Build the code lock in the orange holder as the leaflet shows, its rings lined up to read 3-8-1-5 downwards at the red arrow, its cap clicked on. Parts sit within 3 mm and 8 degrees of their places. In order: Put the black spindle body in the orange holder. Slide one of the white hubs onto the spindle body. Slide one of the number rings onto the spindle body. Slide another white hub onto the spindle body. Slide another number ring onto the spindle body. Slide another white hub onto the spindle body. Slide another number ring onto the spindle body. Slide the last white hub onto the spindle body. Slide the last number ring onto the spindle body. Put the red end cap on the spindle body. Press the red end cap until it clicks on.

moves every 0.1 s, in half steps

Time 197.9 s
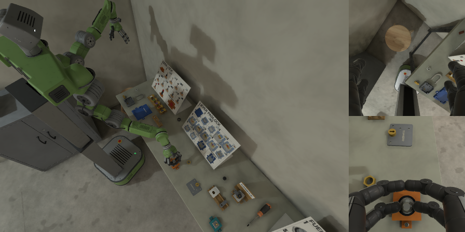C557 R500786335536579450419500441000t518491630i518504630m482517630r482482630e405716383 L381702576500600501595500469126t518574647i518426647m482426647r482574647e345661510

hold
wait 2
Rt500499500i500502500m500498500r500502500
Rt500492501i500511501m500502500r500498500
Rt500486501i500518501m500506501r500495501
Ri500517500
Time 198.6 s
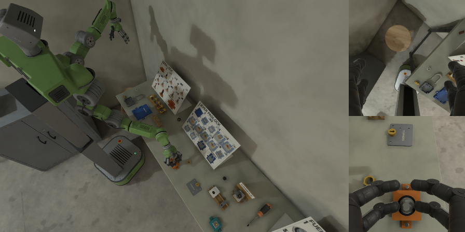C557 R500786335537579450420500441020t518481631i518516631m482520631r482480630e405716383 L381702576500600501595500469126t518574647i518426647m482426647r482574647e345661510

Rt500493500r500496500
Ri500504500m500502500
hold
hold
Rt500501500
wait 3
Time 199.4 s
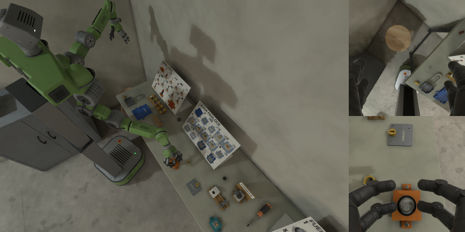C557 R500786335537579450420500441030t518477631i518523631m482523631r482477630e405716383 L381702576500600501595500469126t518574647i518426647m482426647r482574647e345661510

R497488499t500495500i500504500m500505500r500496500
R497476499t500492500i500508500m500508500r500492500
R499458498
R500446500
R505448507500494500500
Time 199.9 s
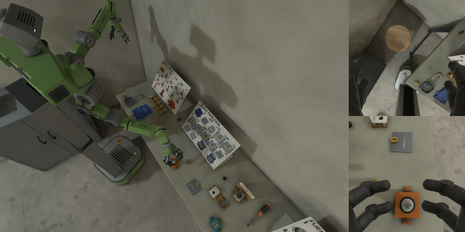C557 R500776335537579451420500440046t518469631i518531631m482530631r482469631e404713384 L381702576500600501595500469126t518574647i518426647m482426647r482574647e345661510

R511462517500486500500
R524474533500478500500
R536484552500472500500
R544492566499466498500
R542502576500464500500
